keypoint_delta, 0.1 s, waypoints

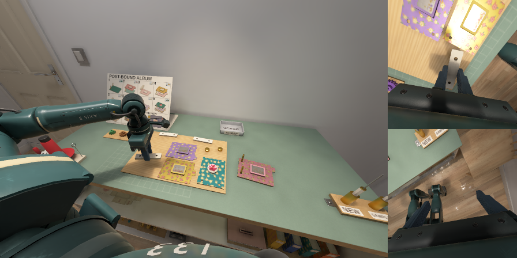R 459 202 -29, 0 100 0, 87 0 -49, 110. L -179 379 350, 0 100 0, 2 0 -100, 23. Base. Head 29 36. Camera 453, 0 59 81, 100 0 0

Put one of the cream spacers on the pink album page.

R500500500 L558501507504499523496499477 B500499500 E497500
